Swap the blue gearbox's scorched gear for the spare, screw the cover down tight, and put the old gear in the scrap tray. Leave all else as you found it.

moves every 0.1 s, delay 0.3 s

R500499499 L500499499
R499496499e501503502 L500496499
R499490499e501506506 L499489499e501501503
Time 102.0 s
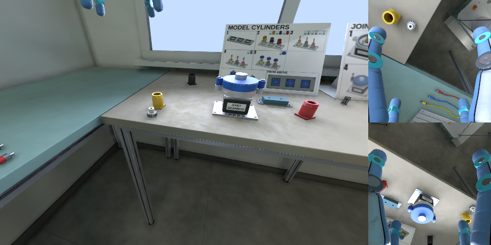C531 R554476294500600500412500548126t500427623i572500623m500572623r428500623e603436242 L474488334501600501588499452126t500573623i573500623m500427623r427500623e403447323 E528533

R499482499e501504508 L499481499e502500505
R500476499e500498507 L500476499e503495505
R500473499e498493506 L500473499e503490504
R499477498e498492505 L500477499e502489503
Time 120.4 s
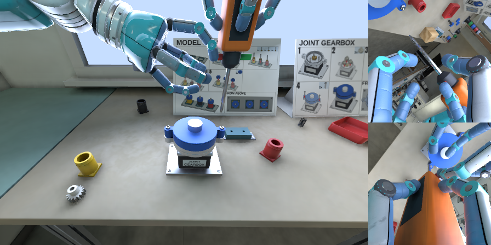C534 R518498310500600500502500600036t500476623i524500622m500524623r475500623e589453293 L507515312589546499502500600045t500530623i529500623m500471623r471500623e391493285 E500535

R504504501i465499477m497464476r537499477 L467502501500500515500
R507509504i465499477m497464476r537499477 L471504501500500518500
R509511506i465499477m497464476r537499477 L472505501500500519500
R509512507i465499477m497464476r537499477e506504499 L472505501500500519500
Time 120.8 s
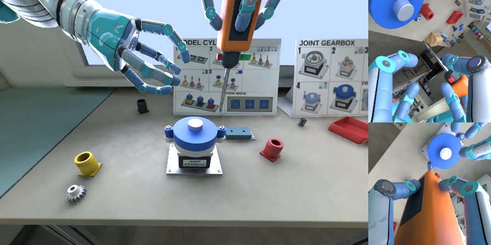C534 R519499310500600500502500600036t500476623i524500622m500524623r475500623e589453293 L492516312584555499501500600045t500530623i529500623m500471623r470500623e382487280 E500535

R507510506i465499477m497464476r537499477 L472504500500501519500
R506507504i465499477m497464476r537499477 L472504500500501518500
R504504501i465499476m497464476r537499476 L472505501500500518500
Ri465499476m497464476r537499476 L472505501500500519500
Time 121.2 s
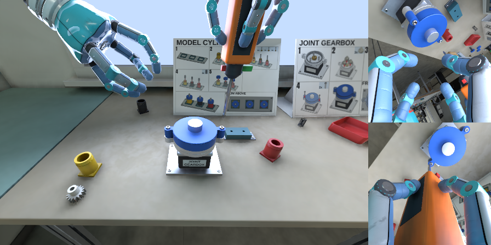C534 R522505313500600500502500600036t500476623i524500622m500524623r475500623e592456292 L479519313565576499501500600045t500530623i529500623m500471623r470500623e380476281 E500535

Ri465499476m497464476r537499476 L472505500500500519500
Ri465499477m497464476r537499477 L472505500500500519500
Ri465499477m497464476r537499477 L472505501500500519500
Ri465499476m497464476r537499476 L473505501500500518500
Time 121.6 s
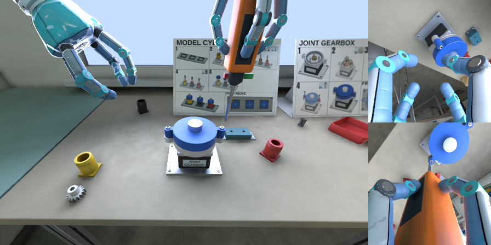C534 R523507314499600500502500600036t500476623i523500622m500524623r475500623e593457292 L467523314542591499501500600045t500530623i529500623m500471623r470500623e380469281 E500535

R499497499500500499500i465499476m497464476r537499476 L475504501500500517500
Ri465499476m497464476r537499476 L479503500500500515500
R500498499i465499477m497464476r537499476 L484502499500500511500
Ri465499477m497464476r537499476 L489501499501500507500
